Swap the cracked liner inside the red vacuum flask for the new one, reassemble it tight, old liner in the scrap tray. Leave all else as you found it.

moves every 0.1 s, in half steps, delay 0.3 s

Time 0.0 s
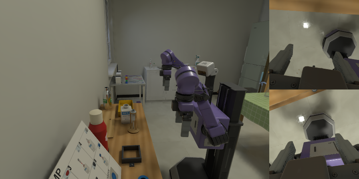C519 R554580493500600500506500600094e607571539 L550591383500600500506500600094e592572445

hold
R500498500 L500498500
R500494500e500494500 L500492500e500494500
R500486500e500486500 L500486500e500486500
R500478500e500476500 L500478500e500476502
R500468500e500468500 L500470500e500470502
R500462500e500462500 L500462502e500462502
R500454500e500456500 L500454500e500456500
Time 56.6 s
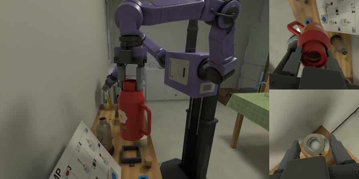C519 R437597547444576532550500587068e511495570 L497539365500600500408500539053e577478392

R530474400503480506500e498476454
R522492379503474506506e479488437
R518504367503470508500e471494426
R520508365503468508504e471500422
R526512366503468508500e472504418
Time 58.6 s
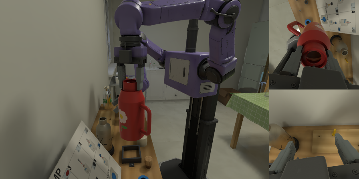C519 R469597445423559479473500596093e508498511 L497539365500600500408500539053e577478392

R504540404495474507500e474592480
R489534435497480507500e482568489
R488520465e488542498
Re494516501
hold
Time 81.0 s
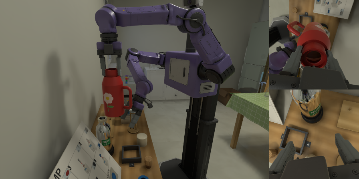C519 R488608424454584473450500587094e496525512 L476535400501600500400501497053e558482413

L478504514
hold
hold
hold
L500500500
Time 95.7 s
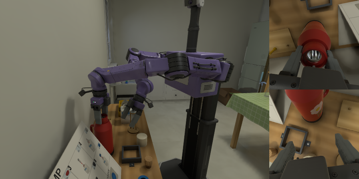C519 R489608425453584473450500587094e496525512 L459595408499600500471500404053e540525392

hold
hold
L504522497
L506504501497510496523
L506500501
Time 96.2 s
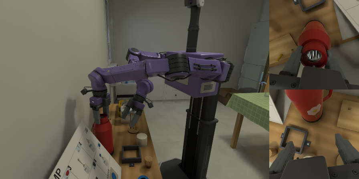C519 R489608425453584473450500587094e496525512 L459595408499600501451500413053e540526392

hold
L504492501500504500500
L505490503
L502470502
L500448498e506482497
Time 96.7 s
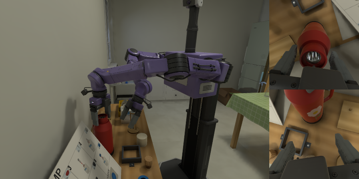C519 R487609424454585473450500587094e496525513 L460595408500600500448500414076e541525391

L511438494
L529444489500498500496
L557472478500496500500
L578504467500494500496
L592536458500494498500
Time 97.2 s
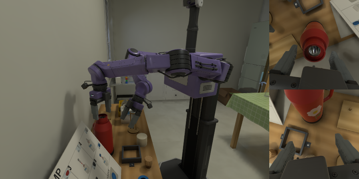C519 R487609424454585473450500587094e496525513 L460588408500600500447500415076e542522390

L596556455500492498500
L597568459502492498500
L595576462502492500500e566522434
L591578464500494500500e565530440
L587582465500494500497
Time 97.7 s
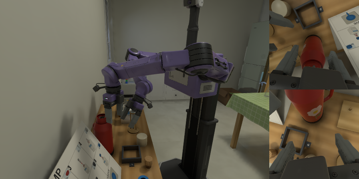C519 R488609424454585473450500587094e496525513 L479590400500600499451499413070e555516375

L585584463500494498500
L583586464500492498500
L583586466500492498500
L582584468500492500500
L576574469
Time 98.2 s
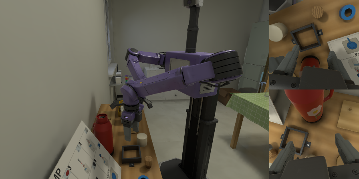C519 R488609424454585473450500587094e496525513 L498608392500600500456500410067e569522362

L564560473500496500500
L542536483
L521516492
hold
L500500500
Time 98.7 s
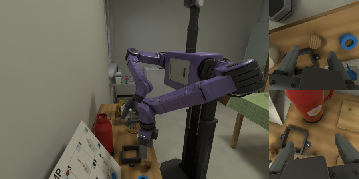C519 R488608424454585473450500587094e496525513 L515624385500600500460500408067e581528356

hold
hold
hold
L498524500e496518499
L498548500e482526503
L498558500502500500500
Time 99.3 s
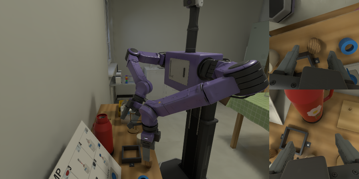C519 R488609424454585473450500587094e496525513 L516625384500600500460500408067e583529355

L498548500
L498528500
hold
hold
hold
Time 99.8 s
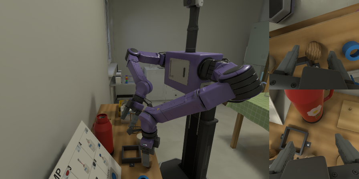C519 R488609424454585473450500587094e496525513 L516634384501600500460501408067e580533356

L500500500500500500460
hold
hold
hold
hold
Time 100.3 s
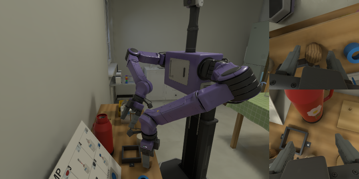C519 R488609424454585473450500587094e496525513 L516635384500600501460501408046e580533356

hold
R519510505502494498500 L500472500
R542522509502488498500 L496442501
R567536515502482498500e498512500 L479410497
R583542521502478498497e498518498 L465396496
R591548521502474498500e499522494 L444392493
R591548521504474497500e499522494 L432396495
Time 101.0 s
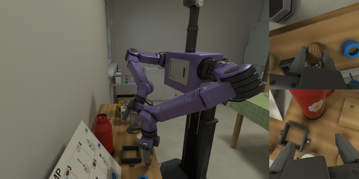C519 R490610425455585472448500585094e496525513 L516631384500600501460501408037e581532355

R582546519504476497500e502524488 L421402499
R565536515502482498500e502518489 L418406506
R542520509500488498500 L415408512500504500500
R519510505500494498500 L416412518498508502500
L413414523498510502500
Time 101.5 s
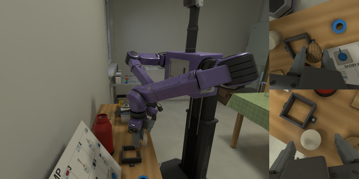C519 R509620429462586466433500574091e496530511 L504609383500600501460501408037e578523358

L414416531500510500500e435480549
L413418537500510500500
L415422547500510500500
L416428555500510502500
L418436565500510502500
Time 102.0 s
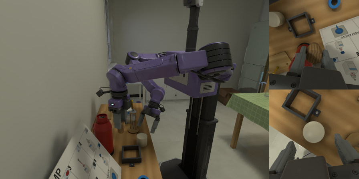C519 R515623430465587465429500571091e496531510 L483587388501600500455501411037e564516367

L424454568498510502500
L434474568498510500500
L452504555
L470528540500506500500
L485530521
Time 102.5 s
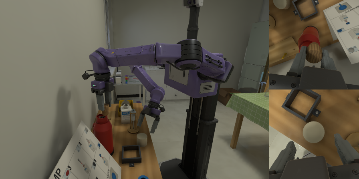C519 R515623430465587465429500571091e496531510 L465573401500600500448500415037e549513384

L495518507
L500504500500500502500
hold
hold
R490524491 L500510502
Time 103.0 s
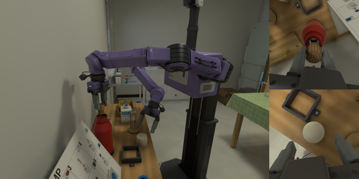C519 R514623430465587465429500571091e496531510 L459577408501600500445500416037e542517393

R479550481 L500522502
R471570472 L500534502
R470572468 L500540500
R475562474 L500544500
R483546481e510540486 L500546500e497524494
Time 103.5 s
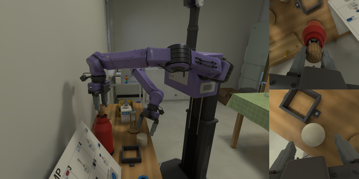C519 R513627429465587465429500571091e496533509 L460578408500600500445500416037e542517392

R492524491e505524495 L498544500e497526496
R497510494500500500467e502514498 L496552499e494530499
L491552495
L491546495
L493544495
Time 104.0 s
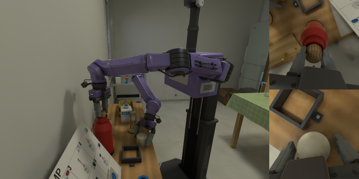C519 R508639424465587465429500571091e498543505 L460587408500600500445500416037e541521391

L493540495
R491506497500500500491 L495524497
L500508498
L502500500
L502496500
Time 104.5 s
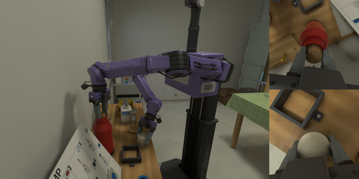C519 R509639424464586465429500571064e499543505 L459588408499600500445500416037e540524392

L502494500
hold
hold
hold
L500496502
R500496500 L500498502500500500524
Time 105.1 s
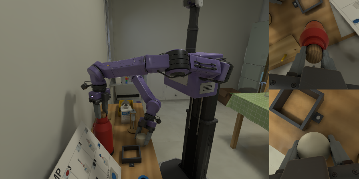C519 R508639424464586464429500571063e498543505 L460588408500600500445500416037e541522391

R500472500
R496440499
R485410496
R473392494e490432524 L502496500
R458384491e489434532 L502470500
R447384489e490438538 L504440497500500500515
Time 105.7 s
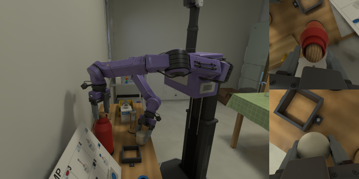C519 R508635424464586464429500571063e498540506 L460588408500600500445500416061e541522391

R439390486500498500500e494444536 L519420483
R433392485500494500500e494456536 L542420460500500500518
R430396481500490500500e494466536 L566430436
R427398478500486500500e495474531 L582440419500500500500
R423402476500484500500e496482525 L591450412
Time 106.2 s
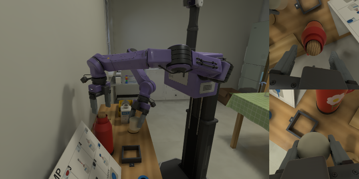C519 R497608422465587464429500570063e496525513 L461578406500600500445500416090e543518390

R419404477500484500500e497488519 L593454411
R415410476500484500500e499494508 L584458421
R412416472500484500500e501504494 L570462435
R409430465500484500500e504514477 L544474460
R408448459500484500500e508526460 L521488480
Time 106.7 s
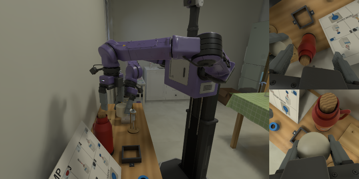C519 R482588417469587461422500563063e495519520 L477566391499600500445500416092e560509374

R420484457498486502500
R440514459498488502500
R467524473
hold
hold
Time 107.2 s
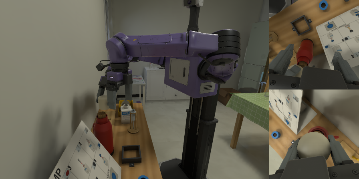C519 R461574408475587458415500552063e496523514 L487561382500600500445500416092e570507368

hold
hold
L500500500
hold
R500512498
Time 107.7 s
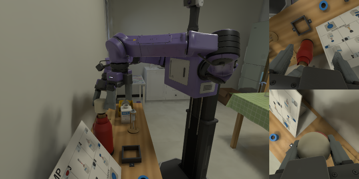C519 R458576406475587457414500550063e497526510 L487561382500600500445500416092e569507368

R502532498
R502548500
R502548500
R500540500
R500534500e498524498
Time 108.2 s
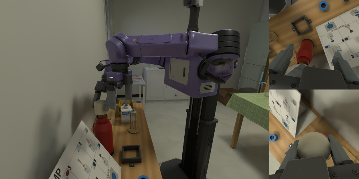C519 R458580406475587457414500551063e497527510 L487561382500600500445500416092e570507368

R500530502e498520498
R500530502e498518498
R500524500
R500514500
hold
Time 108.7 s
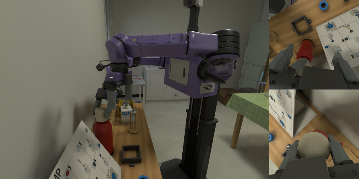C519 R458588406475587457414500550063e496532509 L487561382500600500445500416092e570507368

hold
R500502500
hold
R500502500500500500531
hold
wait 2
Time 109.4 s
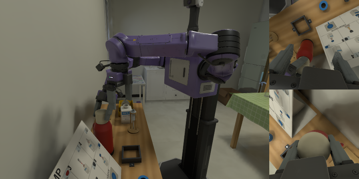C519 R458591406474586457414500551063e496533509 L487561382500600500445500416092e570507368

R503488508
R509466517
R517440530
R525420540e486452551
R529414552e486450561
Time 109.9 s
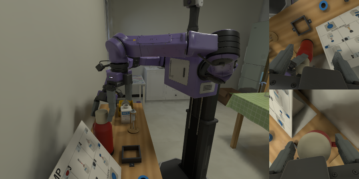C519 R458591406475586457414500550094e496533510 L487561382500600500445500416092e570507368

R535416563
R538430567502500498500
R537446563
R528464546
R516482526
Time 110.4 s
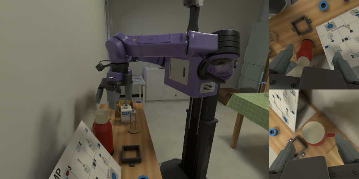C519 R464575415474586456414500551094e493522521 L487561382500600500445500416092e570507368

hold
hold
hold
hold
hold
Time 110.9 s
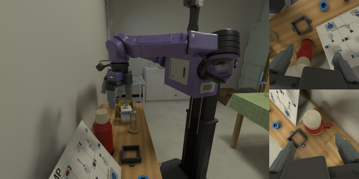C519 R469567424475587457414500551094e493516531 L487561382500600500445500416092e570507368

hold
hold
R502500500
hold
hold
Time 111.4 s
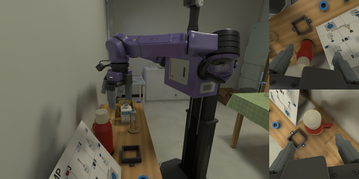C519 R469567424475587457414500551094e493516531 L487561382500600500445500416092e570507368

R500498502
hold
hold
R500500500
hold
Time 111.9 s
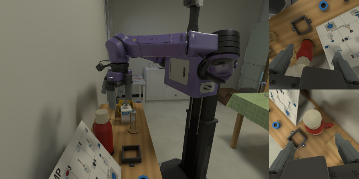C519 R469567424475587457414500551094e493516531 L487561382500600500445500416092e570507368

done
